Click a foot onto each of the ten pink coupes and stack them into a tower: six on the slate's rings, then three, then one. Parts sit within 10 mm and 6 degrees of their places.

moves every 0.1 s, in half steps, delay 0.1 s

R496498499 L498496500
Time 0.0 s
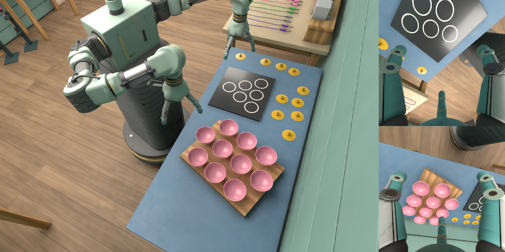C557 R477670378500600500568500573142t500418647i571541647m429541647e409622360 L543681474500600500432500427142t500582647i571459647m429459647e539641542

B503499497
B510495488
R498498500 L496498497 B521490475
B531485463
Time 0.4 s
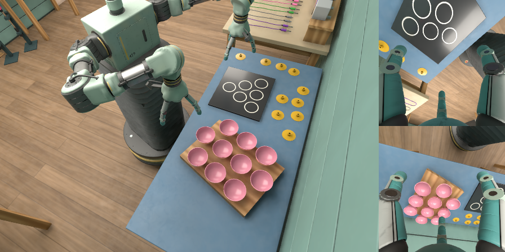C557 R474669373500600499570501571142t500418647i571541647m429541647e407622356 L544681467500600499430499429142t500582647i571459647m429459647e542641533

B540481452
L499500494 B546477444
B550474439
B552473437
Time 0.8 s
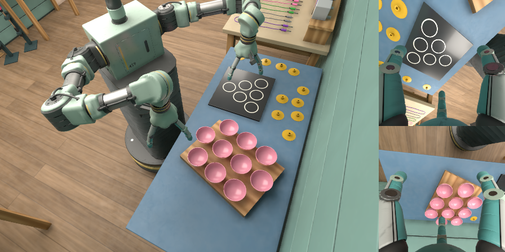C557 R466670348500600500579500562142t500418647i571541647m429541647e398623343 L546682433499600500421500438142t500582647i571459647m429459647e551641505

R493494505 B552473437
B549474440
B544477446
B537481454
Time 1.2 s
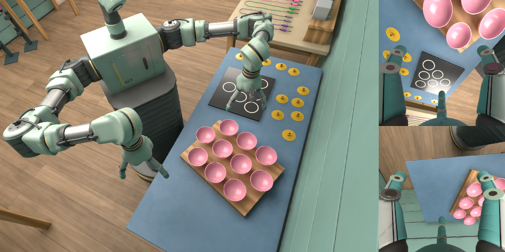C557 R446670315500600500589500546142t500418647i571541647m429541647e376622321 L541681383500600501411500454142t500582647i571459647m429459647e560641448

B529486464
B519491477
B509496490
hold
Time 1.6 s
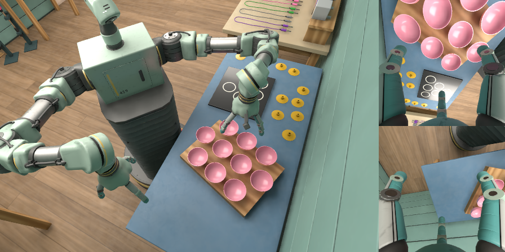C557 R436670303500600500592500539142t500418647i571541647m429541647e368622316 L536681364500600501408500461142t500582647i571459647m429459647e560641430

hold
hold
hold
hold
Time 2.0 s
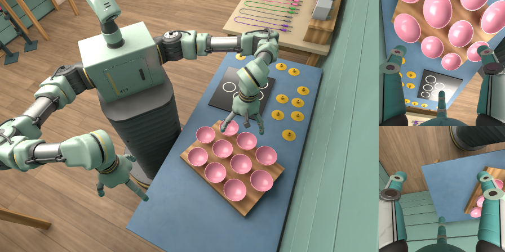C557 R436669305500600500592500539142t500418647i571541647m429541647e368622315 L536681366500600500408500461142t500582647i571459647m429459647e560641429

hold
hold
hold
R475496502500492500500 L494506479500496500500t500496500i496502500m504502500
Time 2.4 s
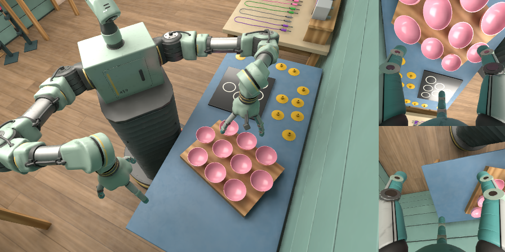C557 R436670304500600500592500539142t500418647i571541647m429541647e368622315 L536681365500600500408500461142t500582647i571459647m429459647e560641428

R452496497500484500500 L489518451500494500500t500488500i489506500m511506500
R416494493500474500500 L481532413500488500500t500488500i490506500m510506500
R390492490500466500500 L475542390500486498500t500490500i491506500m509506500
R374490491500460500500 L474548373498484498500t500494500i491506500m509506500
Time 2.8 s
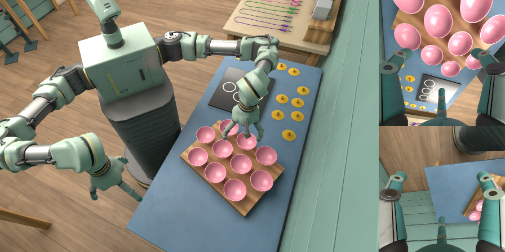C557 R426669303500600500587500550142t500418647i571541647m429541647e358622316 L534686354499600501410500456121t500569647i559466647m440466647e558643418

R369490492500456500500 L473550371498482500500t500495500i490505500m510505500
R369490492500456500500 L475550369498482500500t500495500i491505500m509505500
R369490492500456500500 L475550369498482500500t500494500i496502500m504502500
R371490493500458500500 L477550372498482498500t500493500i497502500m503502500
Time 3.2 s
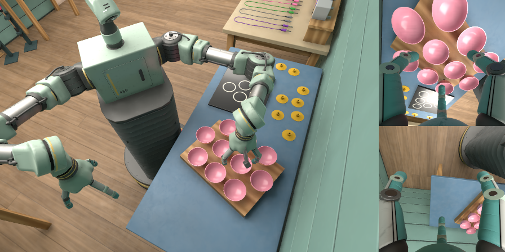C557 R405668301500600500572500570142t500418647i571541647m429541647e338621322 L530694332499600501415500447101t500562647i549472647m451471647e550647399

R375490493500460500500 L478548376498482498500t500502500i497502500m503502500
R395492495500466500500 L481542395498486500500t500498500i490506499m510506499e424530405
R420494495500472502500 L484530420498490500500t500496500i499500500m501500500
R453494500 L493518452498494500500t500495500i499501500m501501500
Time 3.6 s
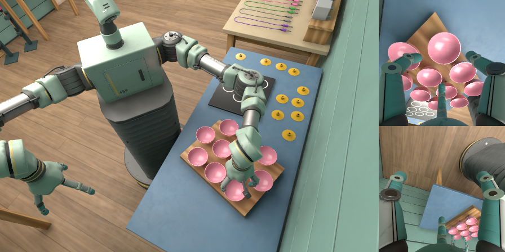C557 R388667300501600500557500582142t500418647i571541647m429541647e326622328 L527701315500600501420500440090t500559647i544475646m456475646e540650386

L498508477i504497500m496497500
hold
R502496502500500500500
hold
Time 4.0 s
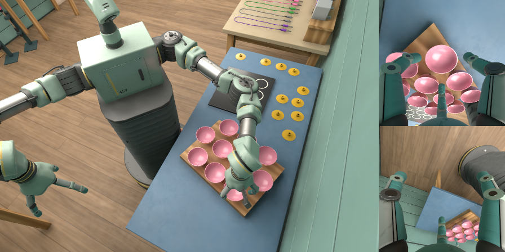C557 R384667300500600500553500585142t500418647i571541647m429541647e321622330 L526703310500600500421500439093t500556647i547473647m453473647e535652380

Li501500500m499500500
hold
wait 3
R501494506 L501496506
hold
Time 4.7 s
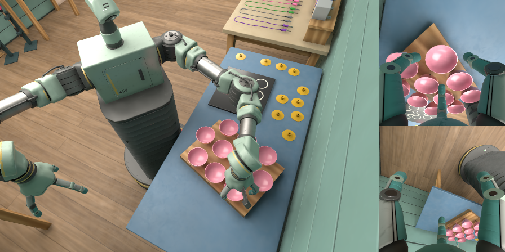C557 R384667300500600500553500585142t500418647i571541647m429541647e321622330 L526703310500600500421500439094t500556647i547473647m453473647e535652380

hold
L499496504
hold
hold
L499512504500492500500
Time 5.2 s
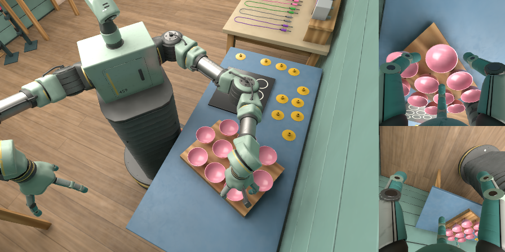C557 R384666300500600500553500585142t500418647i571541647m429541647e321622330 L526703310500600500421500439094t500556647i547473647m453473647e536652380

L501528504500486500500
L501544506500482500500
L501548504500484500500
L501544504
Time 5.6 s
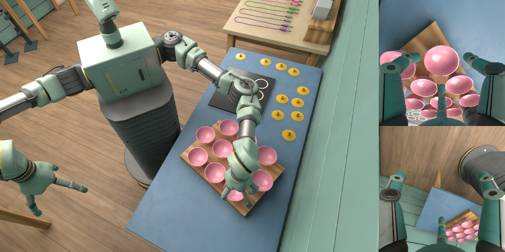C557 R384666300500600500553500585142t500418647i571541647m429541647e321622330 L526709311500600500426500433094t500556647i547473647m453473647e536656381

L499538504
L499524504
hold
hold
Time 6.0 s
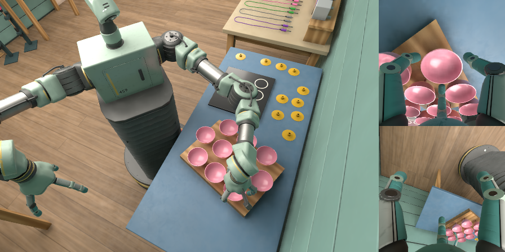C557 R384666300500600500553500585142t500418647i571541647m429541647e321622330 L526714311500600500427500431094t500556647i547473647m453473647e535659381

Lt500496499i496502500m504502500
Lt500488499i490506500m510506500
Lt500493500i495503500m505503500
Lt500496500i494503500m506503500
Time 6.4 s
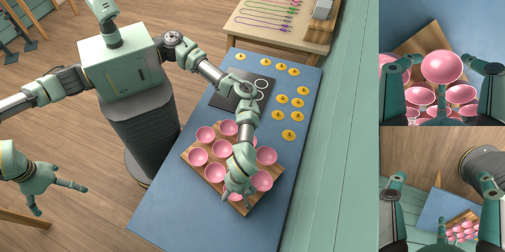C557 R384666300500600500553500585142t500418647i571541647m429541647e321622330 L526714311500600500427500431082t500549646i542475647m458475647e535659381

Lt500493499i488507498m511507498
Lt500487498i482511496m518510496
L500494502t500487498
L500474502m517509497
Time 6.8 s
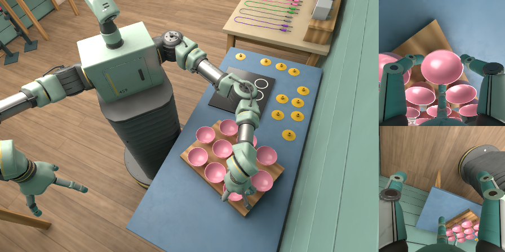C557 R384666300500600500553500585142t500418647i571541647m429541647e321622330 L526714311500600500427500431079t500548646i541477646m459477646e535659381

L500452502i484509497
L502436502498496500500
L501434504500488500500
L499428504500476500500
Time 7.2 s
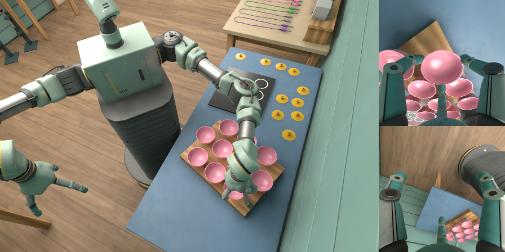C557 R384666300500600500553500585142t500418647i571541647m429541647e321622330 L526706311500600500429500430078t500548646i541477646m459477646e536654381

L499418504500464500500
L500408502500456500500
L501404504500452500500
L505404507500450500500
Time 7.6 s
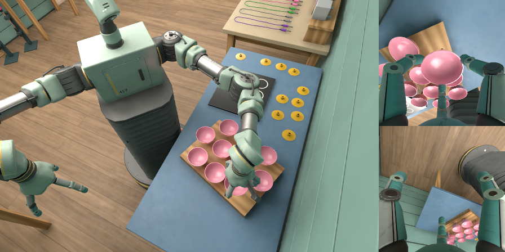C557 R384666300500600500553500585142t500418647i571541647m429541647e321622330 L526692311500600500446500416078t500548646i541477646m459477646e535645380

L510404514500450500500
L522410524500450500500
L536420537500450500500
L550442550500450500500e526462537
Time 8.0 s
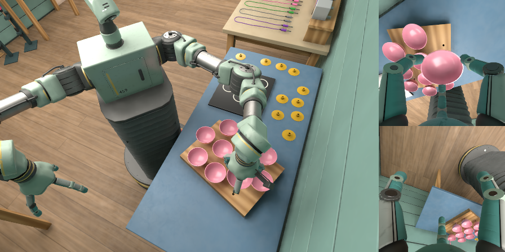C557 R383666300500600500553500585142t500418647i571541647m429541647e321622330 L529678313500600500472500404078t500548646i541477646m459477646e536636382

L560462560500450500500e536472549
L565486565500450500500
L569502568500450500500
L567516567500450500500
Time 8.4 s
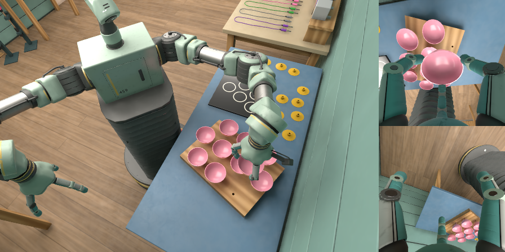C557 R384666300500600500553500585142t500418647i571541647m429541647e321622330 L539674323500600500501500400078t500548646i541477646m459477646e543633391

L567522567500450500500
L567524567500450500500
L567524567500450500500
L567524567500450500500
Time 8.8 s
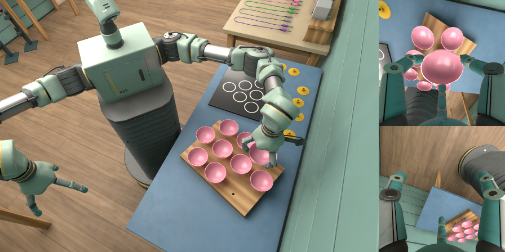C557 R384666300500600500553500585142t500418647i571541647m429541647e321622330 L551678334500600500529500404078t500548646i541477646m459477646e551637402

L565524567500450500500
L565524567500450500500i484510497
R500498502 L565524567500450500500
L565524565500450500500
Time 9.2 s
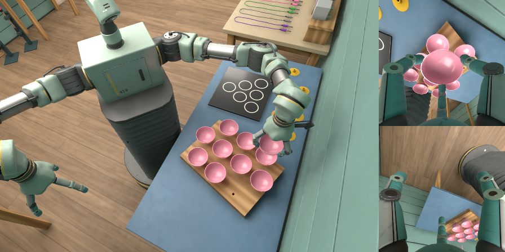C557 R384666300500600500553500585142t500418647i571541647m429541647e321622330 L562682344500600500555500416078t500548646i541477646m459477646e556641412

L567524565500450500500
L567524565500450500500
L567524567500450500500
L565524567500450500500
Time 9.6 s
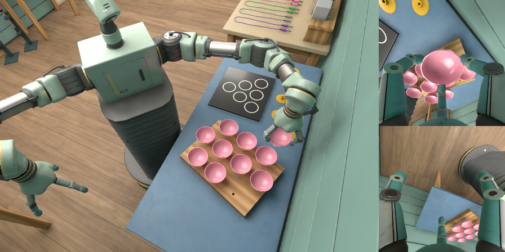C557 R384666300500600500553500585142t500418647i571541647m429541647e322622330 L573686355500600500576500436078t500548646i541477646m459477646e559645422

L563524566500450500500
L563522564500450500500
L565522565500450498500
L565522565500450498500
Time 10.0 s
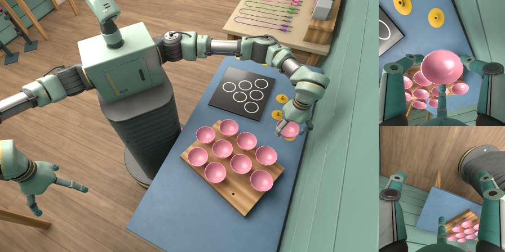C557 R384666300500600500553500585142t500418647i571541647m429541647e322622330 L584691365500600500592500460078t500548646i541477646m459477646e561648430

L565524565500450498500
L563524564500450500500
L563524564500452500500
L553518554500458500500
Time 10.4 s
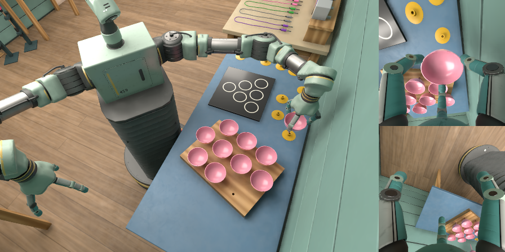C557 R384666300500600500553500585142t500418647i571541647m429541647e322622330 L594695374500600500599500484078t500548646i541477646m459477646e562649435

L541514544500466500500
L524506527
L510502514500490498500
L501498504
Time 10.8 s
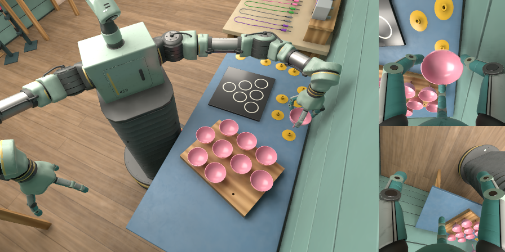C557 R384666300500600500553500585142t500418647i571541647m429541647e322622330 L601697381500600500600500502078t500548646i541477646m459477646e562651439

hold
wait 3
L496496499i485511497
L494496499
hold
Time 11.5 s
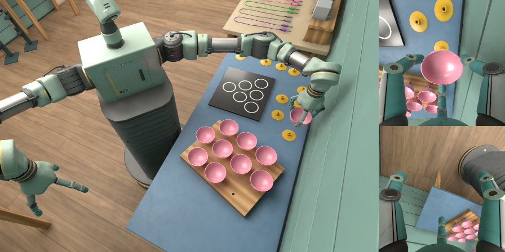C557 R384666300500600500553500585142t500418647i571541647m429541647e322622330 L601698381500600500600500503078t500548646i541477646m459477646e562651439

hold
hold
L498496502
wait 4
L496520501498500500500
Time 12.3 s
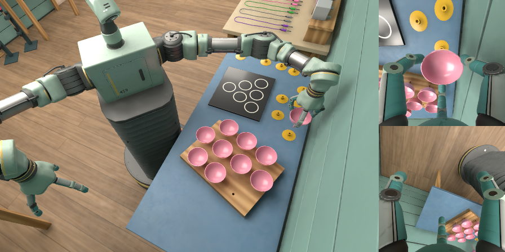C557 R384666300500600500553500585142t500418647i571541647m429541647e322622330 L600697381500600500600500503078t500548646i541477646m460477646e562651439

L495544503496500499500
L495564505
L497564506i484509497m515509497
L497550504
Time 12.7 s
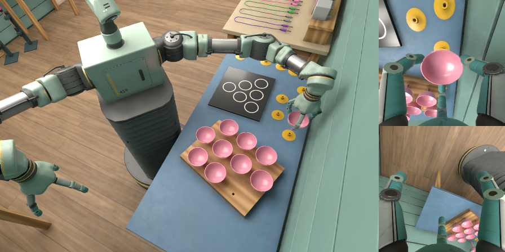C557 R384666300500600500553500585142t500418647i571541647m429541647e322622330 L600706381501600499600499503078t500548646i541477646m459477646e562655441

L498534502
L498522502
L498516502
hold
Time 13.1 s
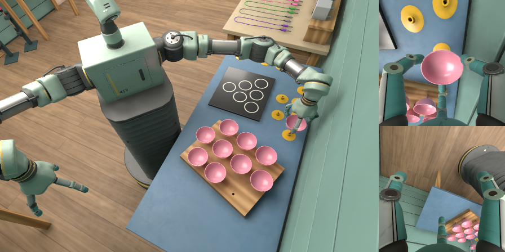C557 R384666300500600500553500585142t500418647i571541647m429541647e322622330 L600712381501600499600499503078t500548646i541477646m459477646e562658441

hold
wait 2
L498504500
L498510502t500490499i488508499m512507499
L498512502t500497500i496503500m504502500
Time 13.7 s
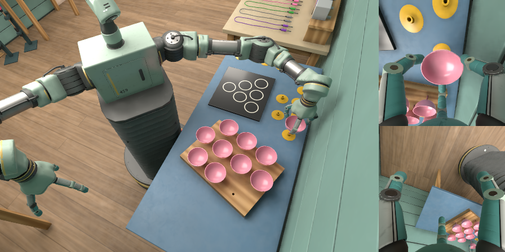C557 R384666300500600500553500585142t500418647i571541647m429541647e322622330 L600713381501600499600499503078t500548646i541477646m459477646e562658441

L498512502t500501500i501500500m499500500
L498528502t500502500i502499500m498499500
L498550502502500502500
L500576502
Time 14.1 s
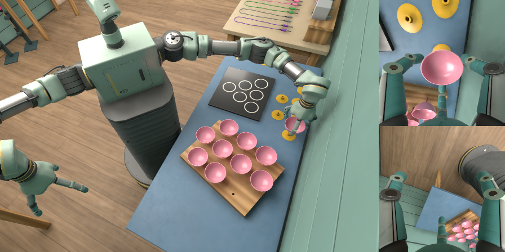C557 R384666300500600500553500585142t500418647i571541647m429541647e322622330 L600716381501600499600499503082t500550646i543476646m458476646e561660441

L500588502502500500500m499499500
L499582504i500499500
L499568506
L499552508
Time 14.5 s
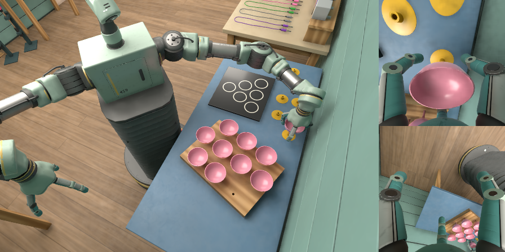C557 R384666300500600500553500585142t500418647i571541647m429541647e322622330 L600729381500600500600500503083t500550646i543476647m457476646e561665440

L498542510t500504500i504498500m496498500
L498544510t500505500i504497500m496497500
Li504498500
L499516506m500499501
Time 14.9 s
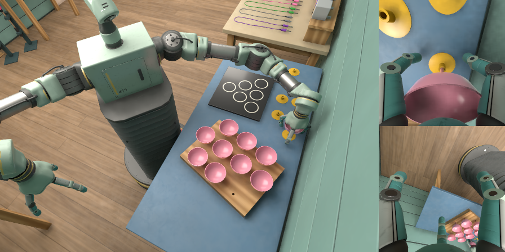C557 R383666300501600500553500585142t500418647i571541647m429541647e322622330 L600733381501600499600499503096t500556646i548472646m451472646e560667440

L498488502t500499501
L498452500t500497501i498501501m503502501
L498416500t500491500i491505500m510506500
L498392502i491505500
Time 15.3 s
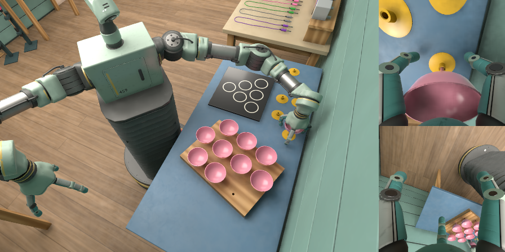C557 R384666300500600500553500585142t500418647i571541647m429541647e322622330 L600730381500600500600500503095t500555647i549472647m452472647e561665440

L493394503t500494500i492505500m508505500
L493428503t500504500i504497500m495497500
Lt500506500
L500488502
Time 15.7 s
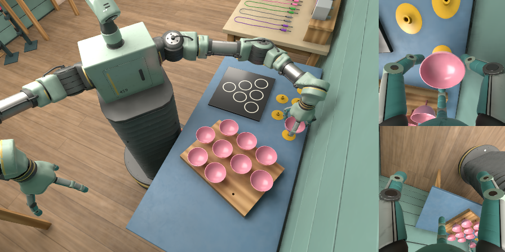C557 R384666300500600500553500585142t500418647i571541647m429541647e322622330 L600715381500600500600500503084t500551647i543475647m457475647e562659441

Lt500495500i496503500m504502500
Lt500493500i496503500m507504500
Lt500495500i496503500m504502500
Lt500495500i496502500m504502500
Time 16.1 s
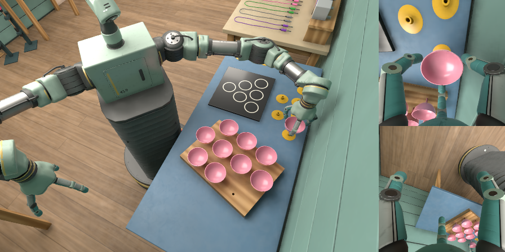C557 R384666300500600500553500585142t500418647i571541647m429541647e322622330 L600715381500600500600500503081t500549646i543476647m458476647e562659441

Lt500495500i495502500m501500500
Lt500498500i497501500m503502500
Lt500494499i491506499m510506499
Lt500489498i485510497m517510497
L496492501t500486498i482511496m519511496
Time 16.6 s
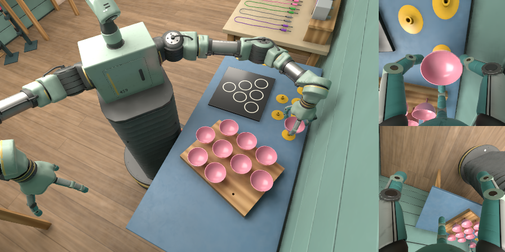C557 R384666300500600500553500585142t500418647i571541647m429541647e322622330 L600715381500600500600500503077t500546646i541477647m460477647e562659441

L496474501
L493454505m517510496
L480440521
L460440541
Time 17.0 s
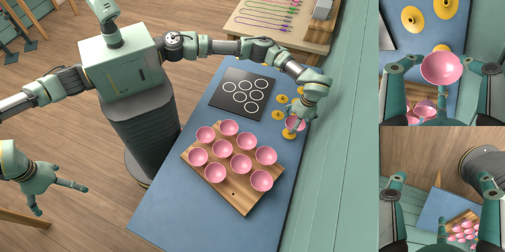C557 R384666300500600500553500585142t500418647i571541647m429541647e322622330 L600710382500600500600500503076t500546647i540477646m460477647e562656442

L437452566
L419468585
L409480595
L407486599
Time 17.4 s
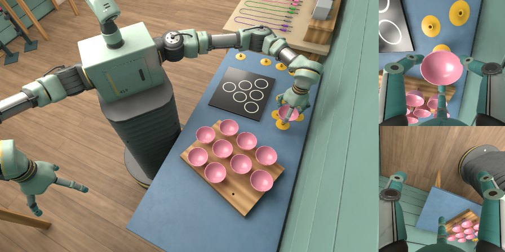C557 R384666300500600500553500585142t500418647i571541647m429541647e322622330 L588703394501600500600499503076t500546647i540477646m460477647e561653459

L405486598
L405486598
L405486598
L409488595
